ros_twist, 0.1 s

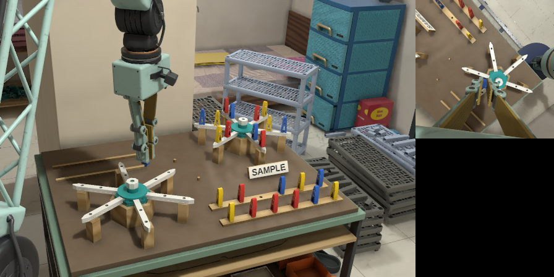R 490 -382 946, 0 -3 -100, -63 78 -2, 11. Base. Camera -568 -77 1538, 82 -36 -45, -39 -92 5

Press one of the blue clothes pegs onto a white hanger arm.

twist: {linear: {x: 0.067, y: 0.257, z: -0.010}, angular: {x: -0.01, y: -0.07, z: 0.63}}
gripper: {position: 0.000}
cmd_vel: {linear: {x: 0.000, y: 0.000}, angular: {z: 0.00}}
